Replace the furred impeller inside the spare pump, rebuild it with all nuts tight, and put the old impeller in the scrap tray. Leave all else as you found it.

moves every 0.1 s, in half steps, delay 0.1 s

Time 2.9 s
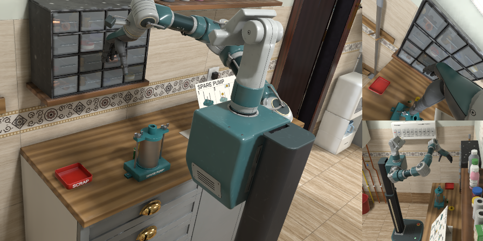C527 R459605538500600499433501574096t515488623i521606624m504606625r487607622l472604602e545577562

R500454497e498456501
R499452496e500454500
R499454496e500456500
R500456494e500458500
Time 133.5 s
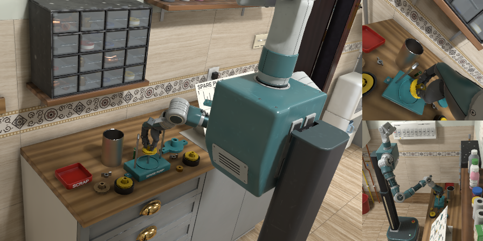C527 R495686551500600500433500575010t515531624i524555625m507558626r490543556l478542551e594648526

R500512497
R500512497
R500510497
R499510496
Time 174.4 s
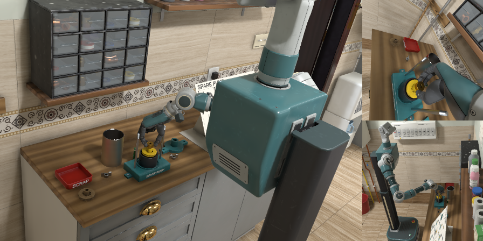C527 R495683551500600500400500500019t515528624i524562625m506561624r490543556l478542551e600634538

Rm500496499
hold
hold
R500500500501528502500t502512497i499492498m499497499
R500500500501554502500t502511497
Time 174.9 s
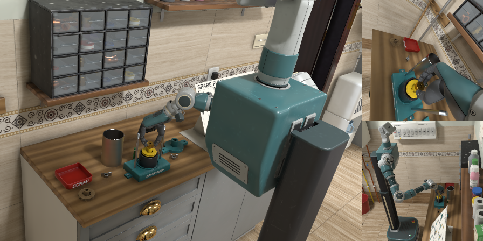C527 R495683551500600500400500501018t515528624i524562625m507561625r490543556l478542551e600634538

R500500497501570502500t501512497
R499500498500566500500t501510498i499494498
R499498498500544500500t500503500i500498500m500499500
Rt501500500i500501500m500501500
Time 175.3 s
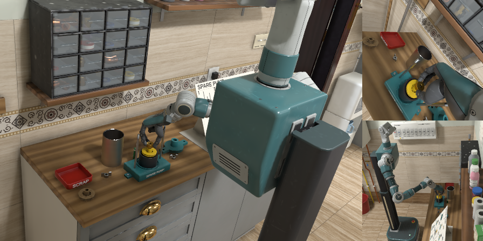C527 R495683551500600500410500544019t515528624i524562625m506561625r490543556l478542551e600640533

Rt501499500i500502500m500502500
R500500497500500500500t501499500i500503500m500503500
R500500497t500499499i500503500m500503500
Rt500495499i500506500m500507500r500499501l500499501
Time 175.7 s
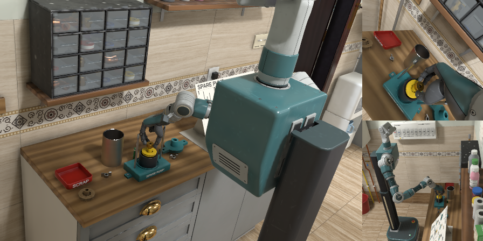C527 R495683552500600500412500547024t515525625i524565625m506563625r490543556l478542551e599641532

Rt500491499i500509500m500510500r500499502
Rt500494500r500498506l501498505
Rt500498501m501505501r500499504l501499504
R500500497r500499506
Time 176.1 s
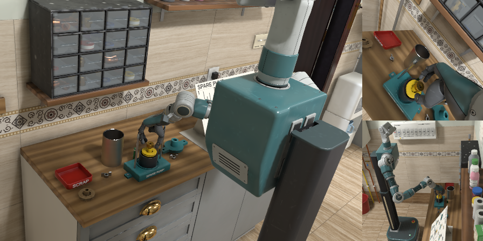C527 R495683552500600500412500547040t515518624i524574625m506573625r490541560l479540554e599641532

R502508496r500499505l500500502
R503514495
R502512493l500500502
Rr500500501l500500502
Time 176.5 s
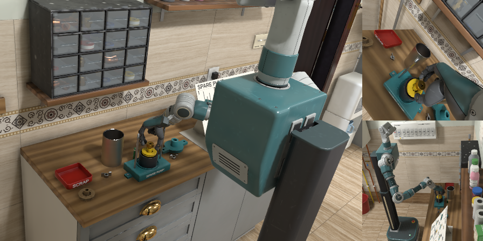C527 R496685551500600500412500547040t515519625i524574625m507574626r490540565l478540557e600642532

hold
hold
R486498502l501500501
R473498502
R471498496
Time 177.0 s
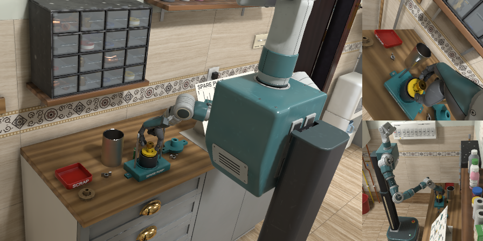C527 R495685551500600500412500547040t515519625i524574625m507574626r490540566l478539559e599642531

R478498490
R479500491t501505499
R478500495t502507499
R477498504t502509499
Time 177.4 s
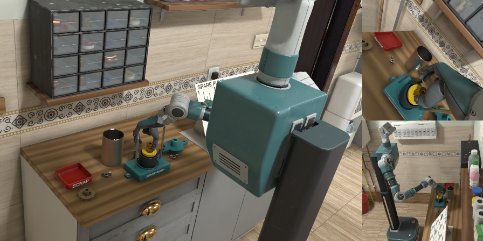C527 R490685551500600500412500547046t514513625i524574625m507574626r490540566l479539559e594643531

R479498510t501511499
R484498518t499512499
R490498522t496511499
R499498524
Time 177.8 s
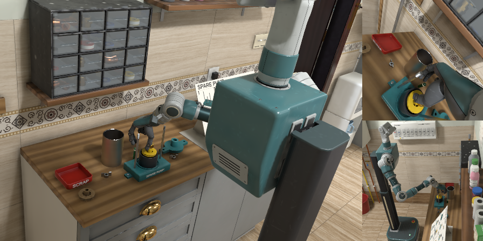C527 R486685552500600499412500547041t520519624i524574625m507574626r490540566l479539559e590643531

R510500521t494504499
R518500516t493500500
R525502511t493496500
R527502501t493491501
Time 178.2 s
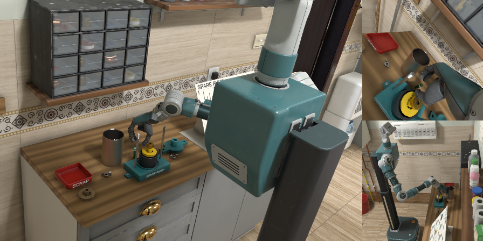C527 R486685556500600500412500547029t518530623i524574625m507574626r490540566l479539559e590642533

R528504492t495488502
R524504482t498484502
R521504475t502483502
R510504471t505486502
